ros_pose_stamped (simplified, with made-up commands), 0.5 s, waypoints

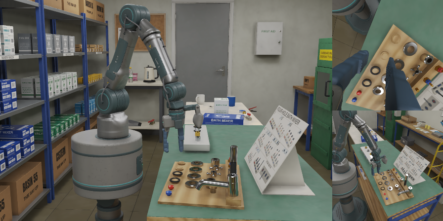R 359 -191 102, 9 2 -100, 98 19 9, 48. Base. Camera 395 -1672 528, -6 98 -17, 100 6 0
pose: {position: {x: 0.3590, y: -0.1911, z: 0.1018}, orientation: {x: 0.636, y: 0.770, z: 0.038, w: 0.027}}
gripper: {position: 0.0476}
base: {forward: 0.0000, left: 0.0000, turn_left: 0.000}

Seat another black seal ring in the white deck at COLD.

pose: {position: {x: 0.3461, y: -0.2843, z: 0.0836}, orientation: {x: 0.678, y: 0.734, z: 0.029, w: 0.031}}
base: {forward: 0.0002, left: 0.0001, turn_left: 0.000}
